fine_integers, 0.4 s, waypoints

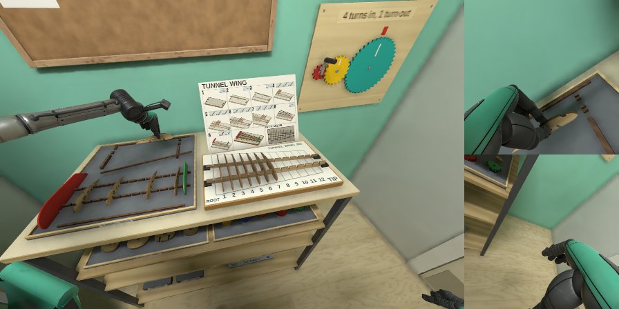R 302 -432 712, 0 0 -100, 100 0 0, 96, tips 15 -12 123, 21 106 124, 4 106 125, -13 107 122, -28 104 102. L 613 491 942, 10 6 -99, -86 -49 -11, 0, tips 15 -41 124, 16 -55 126, 6 -43 66, -10 -41 59, -21 -41 53. Base. Head 15 30. Camera 156 24 1279, 74 23 -63, 26 -96 -4
30168,-43235,71162,22189,22183,3,9600,1495,-1209,12305,2110,10568,12423,396,10634,12531,-1253,10672,12162,-2814,10438,10221,61337,49073,94235,-26300,15284,-822,0,1517,-4084,12432,1603,-5530,12598,645,-4345,6556,-1014,-4100,5850,-2148,-4053,5313,0,0,0,2697,5312

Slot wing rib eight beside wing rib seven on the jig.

30107,-43242,71108,22194,22189,-3,9600,1492,-1200,12307,2113,10562,12425,393,10631,12533,-1256,10666,12164,-2815,10434,10224,60939,42268,98626,-24783,18115,-969,0,1614,-4924,12159,1702,-4755,12351,642,-4389,6464,-999,-4184,5766,-2096,-4048,5293,-6,5,0,2692,5311
